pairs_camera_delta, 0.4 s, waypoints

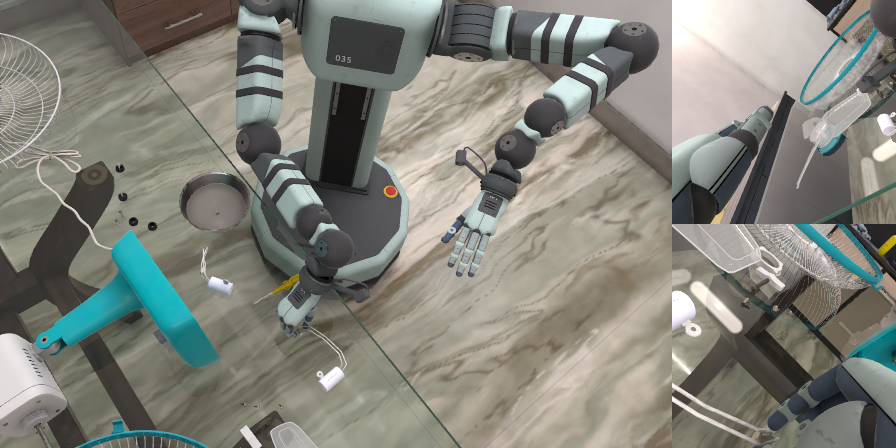R -71 206 1168, -1 59 80, -77 50 -38, 7, tips 13 25 105, 13 53 106, 5 36 63, -8 34 56. L 230 47 1086, -23 77 60, 37 -50 79, 25, tips 47 -87 62, 22 -120 81, 4 -129 86, -15 -122 82. Camera 1133, 11 -50 -86

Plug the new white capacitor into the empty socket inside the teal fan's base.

R: position x=-1 y=+1 z=+0 grip=-7 thumb thumb_x=+0 thumb_y=+6 thumb_z=+0 index index_x=+0 index_y=-6 index_z=+0 middle middle_x=+0 middle_y=+0 middle_z=+0 ring ring_x=+0 ring_y=+0 ring_z=+0 | L: position x=+0 y=+0 z=+0 grip=-1 thumb thumb_x=+0 thumb_y=+0 thumb_z=+1 index index_x=+0 index_y=+0 index_z=+0 middle middle_x=+0 middle_y=+1 middle_z=+1 ring ring_x=+0 ring_y=+0 ring_z=+0
